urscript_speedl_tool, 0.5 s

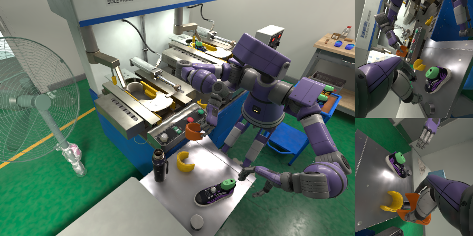R 146 670 633, -54 84 -3, 11 4 -99, 40, tips 14 10 125, 13 84 126, 7 45 63, -10 43 56. L 310 681 341, -51 85 -14, 39 9 -91, 54, tips 15 -12 124, 21 -82 125, 4 -81 125, -12 -82 122. Camera 887, 2 68 73, 100 -3 0

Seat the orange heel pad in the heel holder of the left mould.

speedl(in_tool([-0.156, -0.174, 0.077, 0.20, -0.18, 0.24]), a=5) # right
rq_move(189) # right
set_thumb([0.000, 0.000, 0.000]) # right
set_index([0.000, 0.000, 0.000]) # right
set_middle([0.000, 0.000, 0.000]) # right
set_ring([0.000, 0.000, 0.000]) # right
speedl(in_tool([0.050, -0.137, 0.090, -0.05, 0.19, 0.21]), a=5) # left
rq_move(112) # left
set_thumb([0.000, 0.000, 0.000]) # left
set_index([0.000, 0.000, 0.000]) # left
set_middle([0.000, 0.000, 0.000]) # left
set_ring([0.000, 0.000, 0.000]) # left
